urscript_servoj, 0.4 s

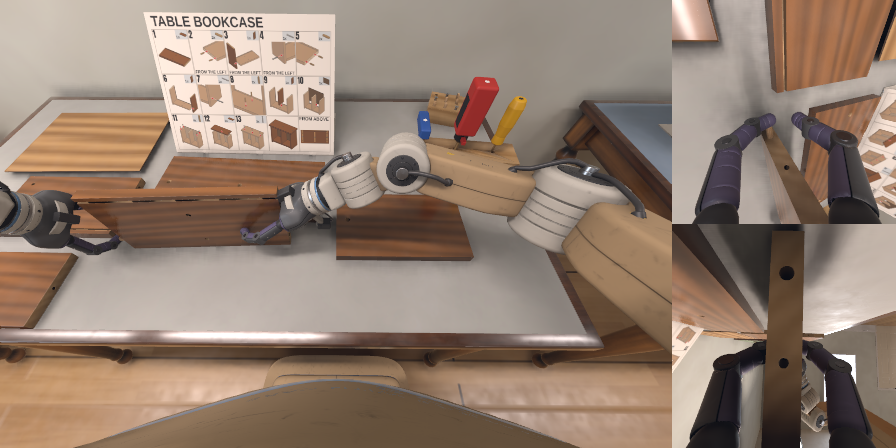R joints 70 4 -81 81 -37 -1 -28, 386 172 65, 0 85 -52, -100 0 0, 10, tips 0 -12 145, 0 15 145. L joints 83 85 -86 118 -61 -12 -61, 391 446 35, 42 -9 -90, 91 2 42, 18, tips 0 17 146, 0 -17 147. Torso joints 404. Base. Head 1 55. Camera 103 3 481, 57 0 -82, 1 -100 0
servoj([1.2226, 0.0767, -1.4118, 1.4087, -0.6524, -0.0138, -0.4867]) # right
rq_move(234) # right
set_thumb([0.000, -0.012, 0.145]) # right
set_index([0.000, 0.015, 0.145]) # right
servoj([1.4568, 1.4847, -1.4942, 2.0612, -1.0716, -0.2105, -1.0574]) # left
rq_move(220) # left
set_thumb([0.000, 0.017, 0.146]) # left
set_index([0.000, -0.017, 0.147]) # left
set_torso([0.404])
set_base([0.000, 0.000, 0.0000])
set_head([0.0097, 0.9661])

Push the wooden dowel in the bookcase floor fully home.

servoj([1.2244, 0.0705, -1.4125, 1.4104, -0.6537, -0.0247, -0.4797]) # right
rq_move(255) # right
set_thumb([0.000, 0.024, 0.119]) # right
set_index([0.000, -0.036, 0.103]) # right
servoj([1.4504, 1.4864, -1.4976, 2.0642, -1.0606, -0.2118, -1.0545]) # left
rq_move(215) # left
set_index([0.000, -0.018, 0.147]) # left
set_base([0.000, 0.000, -0.0001])
